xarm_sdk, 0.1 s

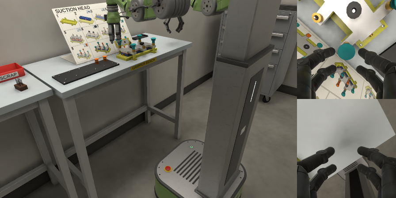R 450 -278 956, 0 0 -100, -59 -81 0, 40, tips 19 -28 147, 18 28 147, -18 28 146, -18 -28 147. L 569 97 952, 0 0 -100, -70 71 0, 41, tips 18 28 147, 18 -28 147, -18 -27 146, -18 27 146. Base. Camera -385 821 1258, 60 -62 -51, -72 -69 -2
right.set_servo_cartesian([449.6, -278.3, 955.7, 179.8, 0.1, -36.2])
right.set_gripper_position(268)
right.move_thumb(18.9, -28.3, 146.8)
right.move_index(18.4, 27.5, 146.9)
right.move_middle(-18.4, 27.9, 146.3)
right.move_ring(-18.4, -27.9, 146.8)
left.set_servo_cartesian([568.9, 96.5, 952.4, -179.8, -0.1, -135.4])
left.set_gripper_position(273)
left.move_thumb(18.4, 28.2, 146.8)
left.move_index(18.4, -28.4, 146.9)
left.move_middle(-18.4, -26.9, 146.1)
left.move_ring(-18.4, 27.3, 146.1)
base.move(0.0, 0.0, 0.0)

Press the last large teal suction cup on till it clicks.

right.set_servo_cartesian([449.6, -278.5, 955.6, 179.8, 0.1, -36.2])
right.set_gripper_position(270)
right.move_thumb(18.9, -28.8, 146.8)
right.move_index(18.4, 28.3, 147.3)
right.move_middle(-18.4, 28.0, 146.2)
right.move_ring(-18.4, -28.2, 146.9)
left.set_servo_cartesian([566.3, 99.4, 962.6, -179.8, -0.1, -135.4])
left.set_gripper_position(275)
left.move_thumb(18.4, 28.5, 146.8)
left.move_index(18.4, -28.4, 146.8)
left.move_middle(-18.4, -27.9, 147.1)
left.move_ring(-18.4, 27.1, 145.9)
